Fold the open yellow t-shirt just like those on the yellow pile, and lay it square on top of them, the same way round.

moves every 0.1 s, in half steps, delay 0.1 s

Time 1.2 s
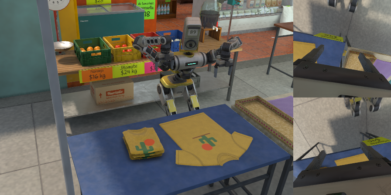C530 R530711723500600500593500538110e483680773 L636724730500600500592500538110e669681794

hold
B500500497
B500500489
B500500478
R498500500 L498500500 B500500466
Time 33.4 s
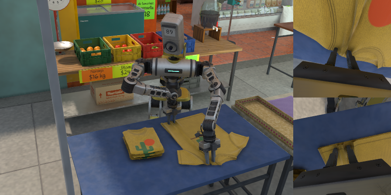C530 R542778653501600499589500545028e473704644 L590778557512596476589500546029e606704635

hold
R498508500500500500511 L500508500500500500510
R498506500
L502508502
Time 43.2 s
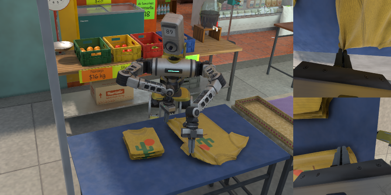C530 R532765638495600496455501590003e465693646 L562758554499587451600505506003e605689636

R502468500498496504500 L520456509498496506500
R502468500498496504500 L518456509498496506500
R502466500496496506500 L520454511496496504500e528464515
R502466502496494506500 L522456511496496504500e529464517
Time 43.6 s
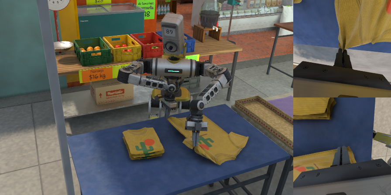C530 R532757639491599493453502588003e467688647 L567747557496586448599510510003e614680640

R502464502496494506500 L522456511496496506500
R502464502496496506500 L522456511498496506500
R502464500496496506500 L520456513498496506500
R500466500498496506500 L520458513498494506500
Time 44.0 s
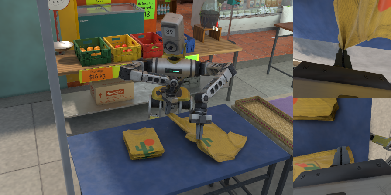C530 R533749639487599489449502586003e469683647 L572737559494584446598514512003e621674644

R500468500498496504500 L520462511496496504500
R502472502498496504500 L518468509496496504500
R502478502e506478506 L512478508
R500486500498498502500e504484504 L508484504
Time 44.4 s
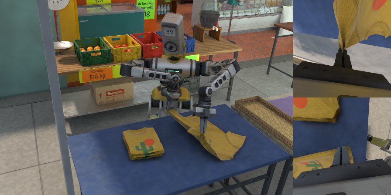C530 R533743639484598487447502585003e471679648 L576730562493582444597518515003e626671647

L504492502
R500498500
hold
hold
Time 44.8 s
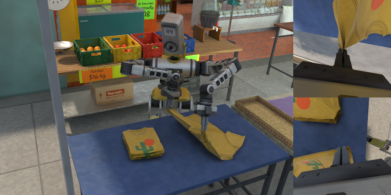C530 R533741639483598487446502584003e471678648 L577728562493583444597518515003e626670647

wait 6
L500498500
R500492500e500490500 L500490500e500488502
R500476500e500476500 L500476500e500474502
R500460500e500462500 L500462500e500462502
R500450500e500454502 L500450500e500456502
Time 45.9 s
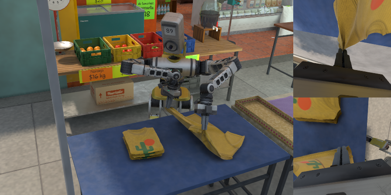C530 R533738639483598487446502584003e471673648 L577725562493583444597518515003e626665648

R500448500e498454502 L500448500e500454502
R500454500e500456500 L500454500e502456502
R500458500e500456500 L500458500e502456500
R500456500e500454500 L500456500e502456500
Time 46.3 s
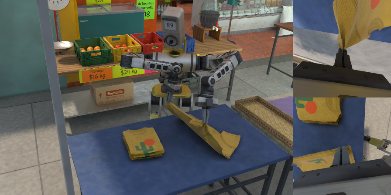C530 R533728639483598487446502584003e471666649 L577715562493583444597518515003e626658648

R500456502e500456500 L500456500e500456500
R500456502e500458500 L500456500e500456502
R500460500e500460500 L500458500e500458500
R500468500e500462498 L500466500e502460500
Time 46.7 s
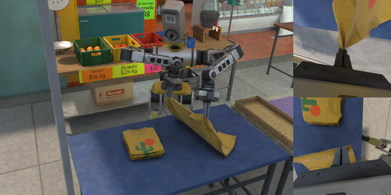C530 R533719639483598487446502584003e471656649 L577706563493583444597518515003e626648648

R500482500e500474498 L500482500e502472498
hold
R500498500
R500496500 L500496500
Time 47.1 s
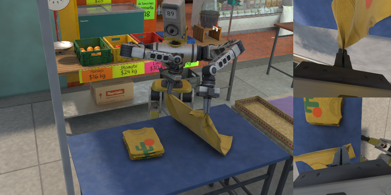C530 R533715639483598487446502584003e471651648 L577701563493583444597518515003e626643647

R500492500 L500492500
R498492500e500492500 L500490500e500490500
R498492500e500490500 L500490498e500488500
R500492500e500490500 L500492500e500490500
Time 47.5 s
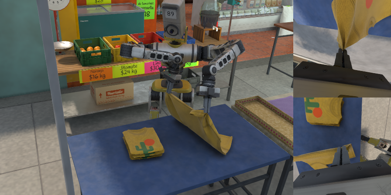C530 R533713639483598487446502584003e471650648 L577700563493583444597518515003e626642648

R500492500e500492500 L500494500e500492500
R500490500e500490500 L500490500e500490502
R500490500e500490500 L500488500e500490500
R500490500e500490500 L500490500e502490502
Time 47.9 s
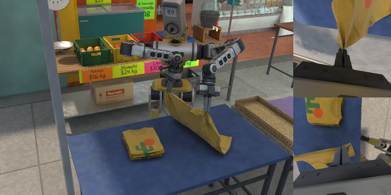C530 R533711639483598487446502584003e471648648 L577698562493583444597518515003e626640648

R500490500e500490500 L500492500e502492500
R500492500 L500494500e500492500
R500494500 L500492500
R500496500
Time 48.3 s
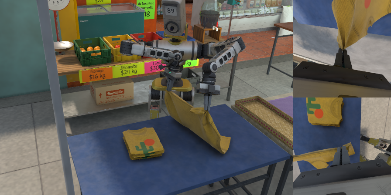C530 R533709639483598487446502584003e471646648 L577697563493583444597518515003e626637648

R500496500 L500496500
hold
hold
hold
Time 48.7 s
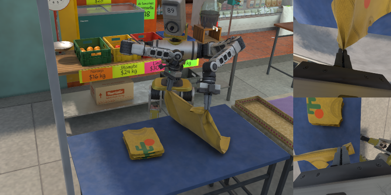C530 R533709639483598487446502584003e471645648 L577696563493583444597518515003e626637648

hold
R498494498500498502500 L506492502498498502500
R498486498498496502500 L512484506498494504500
R496476496496492504500 L518474509496492504500
R494468494496490506500 L524466513494490504500
R492460490494488506500 L530458515494488506500e537490523
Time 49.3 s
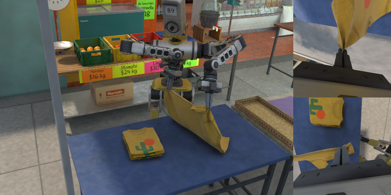C530 R532706639482597485444503583003e471644649 L579693564494581442596520518003e628636650

R490456486492486506500 L535454517494486508500e541494525
R489454482492484508500 L537452517492486508500e539490529
R489456482494484508500 L535452519492484506500
R489456482494486508500 L531452519492484506500
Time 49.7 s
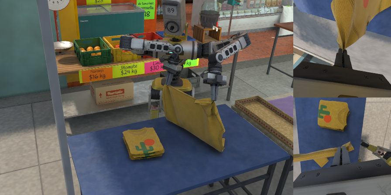C530 R530697636479595478435503576003e470639651 L586683567495578438593526526003e636634655

R487458480492486508500 L529456519492484508500
R487460478492484508500 L529458517492486508500
R489462476492484508500 L526458515492486508500
R489462474492486508500e496478514 L522460515492484506500
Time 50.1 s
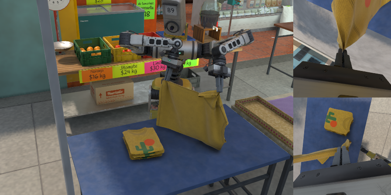C530 R528687631476592470426503567003e469634654 L593673572499573432587534535003e643630663

R487464474492486508500e495470520 L520462515492484506500
R487464476492484508500e495466524 L518464515492486508500
R487466474492484506500e493474520 L516464514492486508500
R489468472492484506500 L514466514490482506500
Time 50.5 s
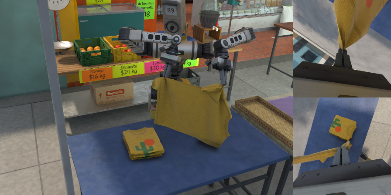C530 R525679626475589462419502558003e468628658 L597664575502569428581541542003e646628668

R487470470490482504500 L510468514490480504500
R487470468488480504500 L510470514490480502500
R487470466488480504500 L510470514490482502500
R489470464488482504500 L512470514488482504500
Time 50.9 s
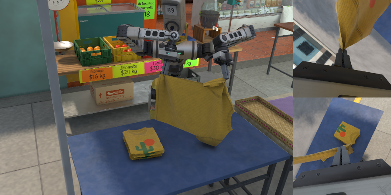C530 R523673619478585452412503547003e464628660 L600657578511564424573547550003e646625670

R489472462490482502500 L512472514488480504500e504500504
R489472460490480502500 L508472516490480504500
R487474456488480504500 L506474516490480502500
R487476456488480504500 L506472516488480502500
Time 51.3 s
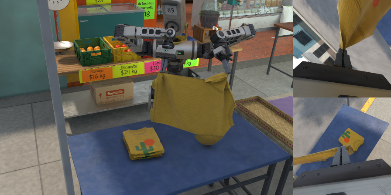C530 R520667611483581443406504534003e460628661 L602651581520558421564554556003e646624672

R487476454488480502500 L506476516488480504500
R489476454488480502500 L504476516490482504500
R489478452488482504500 L502478516490482502500
R489480456490484504500 L500482514490482502500
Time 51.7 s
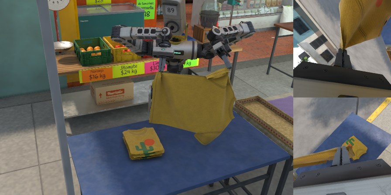C530 R518662602489576436402504521003e457630662 L603647584529553420555559559003e644622672

R489484464492486502500 L500486512492486502500
R491490472494488500500 L500490510494490502500
R495494480496492502500 L500494506496492502500
R498496490 L500498502
